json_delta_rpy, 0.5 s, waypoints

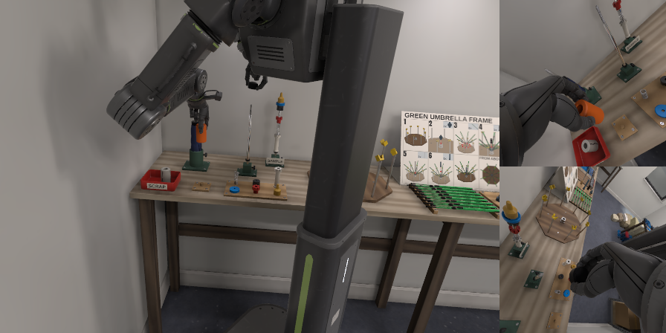R 331 -192 361, 21 6 -98, -94 -27 -22, 27, tips 13 20 104, 21 58 105, 5 60 106, -9 36 47, -18 35 42. L 402 -20 221, 1 0 -100, -59 81 0, 26, tips 13 -19 105, 20 -56 105, 5 -59 106, -8 -34 48, -18 -34 44. Base. Camera -380 720 545, 56 -73 -39, -77 -63 6

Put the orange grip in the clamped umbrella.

{"right": {"position": {"x": 0.2, "y": -0.3, "z": 0.0}, "grip": 0.15, "thumb": {"thumb_x": 0.4, "thumb_y": 12.0, "thumb_z": -2.9}, "index": {"index_x": -0.8, "index_y": -5.0, "index_z": -1.0}, "middle": {"middle_x": -0.1, "middle_y": -7.5, "middle_z": -2.2}, "ring": {"ring_x": -0.2, "ring_y": 0.2, "ring_z": 0.0}, "little": {"little_x": 0.4, "little_y": -0.5, "little_z": 0.4}}, "left": {"position": {"x": 72.2, "y": -53.4, "z": 98.2}, "rotation": {"roll": 0.1, "pitch": 0.2, "yaw": -0.1}, "grip": 0.14, "thumb": {"thumb_x": 1.0, "thumb_y": -17.7, "thumb_z": -4.2}, "index": {"index_x": -1.2, "index_y": 7.1, "index_z": -2.1}, "middle": {"middle_x": 0.0, "middle_y": 10.0, "middle_z": -4.1}, "ring": {"ring_x": 0.0, "ring_y": -1.3, "ring_z": -1.4}, "little": {"little_x": 0.2, "little_y": -0.9, "little_z": -0.9}}, "base": {"forward": 0.1, "left": -0.1, "turn_left": 0.0}}
